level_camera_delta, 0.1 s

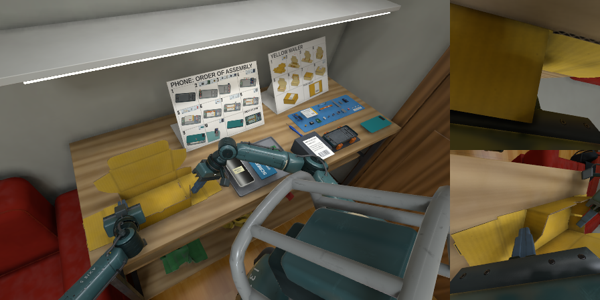R -62 756 462, -52 81 -28, -63 -58 -51, 0. L -302 746 387, -42 47 78, -88 0 -48, 2. Base. Camera 792, 5 75 66, 100 -6 0

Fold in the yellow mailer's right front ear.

R466501487493511496501 L500512501500500500498 B500500500
